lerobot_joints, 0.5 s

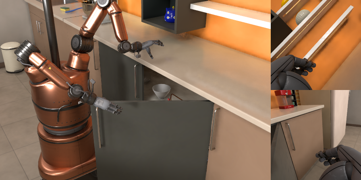R joints 7 59 19 90 -104 -16 110, 573 78 879, -20 77 -61, 97 22 -4, 81, tips 13 -10 103, 18 89 104, 3 90 105, -11 90 102. L joints 12 15 -14 133 52 -80 -27, 364 520 1020, 16 71 -69, -15 -67 -73, 81, tips 13 11 103, 17 -89 104, 3 -90 105, -11 -90 102. Torso joints 62. Camera 1790 -591 1685, -74 49 -46, 56 83 -2
{"right_j1.pos": 7.1, "right_j2.pos": 58.8, "right_j3.pos": 19.1, "right_j4.pos": 90.3, "right_j5.pos": -104.1, "right_j6.pos": -16.4, "right_j7.pos": 109.5, "right_grip.pos": 100, "right_thumb_x.pos": 12.5, "right_thumb_y.pos": -10.4, "right_thumb_z.pos": 103.3, "right_index_x.pos": 17.8, "right_index_y.pos": 89.0, "right_index_z.pos": 104.3, "right_middle_x.pos": 3.3, "right_middle_y.pos": 89.6, "right_middle_z.pos": 105.3, "right_ring_x.pos": -10.6, "right_ring_y.pos": 89.9, "right_ring_z.pos": 102.2, "left_j1.pos": 12.0, "left_j2.pos": 14.8, "left_j3.pos": -14.2, "left_j4.pos": 133.3, "left_j5.pos": 51.7, "left_j6.pos": -79.9, "left_j7.pos": -27.0, "left_grip.pos": 100, "left_thumb_x.pos": 12.6, "left_thumb_y.pos": 10.8, "left_thumb_z.pos": 103.0, "left_index_x.pos": 17.4, "left_index_y.pos": -89.5, "left_index_z.pos": 104.0, "left_middle_x.pos": 3.3, "left_middle_y.pos": -89.7, "left_middle_z.pos": 105.2, "left_ring_x.pos": -10.6, "left_ring_y.pos": -90.1, "left_ring_z.pos": 102.1, "t1.pos": 62.1}

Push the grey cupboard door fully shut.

{"right_j1.pos": 5.1, "right_j2.pos": 65.6, "right_j3.pos": 17.0, "right_j4.pos": 97.4, "right_j5.pos": -57.8, "right_j6.pos": -21.4, "right_j7.pos": 59.1, "right_grip.pos": 100, "right_thumb_x.pos": 12.5, "right_thumb_y.pos": -10.3, "right_thumb_z.pos": 103.3, "right_index_x.pos": 17.8, "right_index_y.pos": 89.0, "right_index_z.pos": 104.3, "right_middle_x.pos": 3.3, "right_middle_y.pos": 89.6, "right_middle_z.pos": 105.3, "right_ring_x.pos": -10.6, "right_ring_y.pos": 89.9, "right_ring_z.pos": 102.2, "left_j1.pos": 13.6, "left_j2.pos": 7.2, "left_j3.pos": -16.2, "left_j4.pos": 131.1, "left_j5.pos": 47.0, "left_j6.pos": -73.5, "left_j7.pos": -33.6, "left_grip.pos": 100, "left_thumb_x.pos": 12.6, "left_thumb_y.pos": 10.7, "left_thumb_z.pos": 103.1, "left_index_x.pos": 17.3, "left_index_y.pos": -89.6, "left_index_z.pos": 104.4, "left_middle_x.pos": 3.3, "left_middle_y.pos": -90.1, "left_middle_z.pos": 104.8, "left_ring_x.pos": -10.5, "left_ring_y.pos": -89.6, "left_ring_z.pos": 102.6, "t1.pos": 62.4}
